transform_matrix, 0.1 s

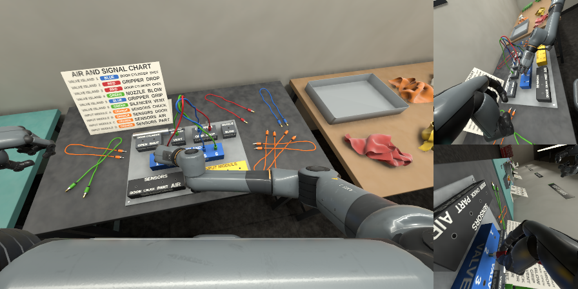R 467 202 98, 61 12 -78, 1 99 17, 5, tips 17 35 123, 24 58 125, 6 57 125, -13 51 121. L 333 474 308, 0 1 -100, -76 65 1, 10, tips 17 -28 108, 26 -65 110, 6 -44 74, -13 -40 67. Base. Head 0 57. Camera 119 0 715, 54 0 -84, 0 -100 0
right matrix: -0.789 0.012 0.614 0.467 0.112 0.986 0.125 0.202 -0.604 0.167 -0.779 0.098; gripper: 0.005; thumb: 0.017 0.035 0.123; index: 0.024 0.058 0.125; middle: 0.006 0.057 0.125; ring: -0.013 0.051 0.121
left matrix: -0.649 -0.760 0.002 0.333 -0.760 0.649 0.011 0.474 -0.010 0.006 -1.000 0.308; gripper: 0.010; thumb: 0.017 -0.028 0.108; index: 0.026 -0.065 0.110; middle: 0.006 -0.044 0.074; ring: -0.013 -0.040 0.067
base: 0.000 0.000 0.000
head: -0.001 0.999

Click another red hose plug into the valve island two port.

right matrix: -0.790 0.013 0.613 0.470 0.112 0.986 0.123 0.204 -0.603 0.166 -0.780 0.095; gripper: 0.000; thumb: 0.025 0.068 0.107; index: 0.022 0.034 0.113; middle: 0.006 0.044 0.118
left matrix: -0.649 -0.761 0.001 0.333 -0.760 0.649 0.011 0.474 -0.009 0.007 -1.000 0.308; index: 0.025 -0.065 0.109; ring: -0.013 -0.041 0.067
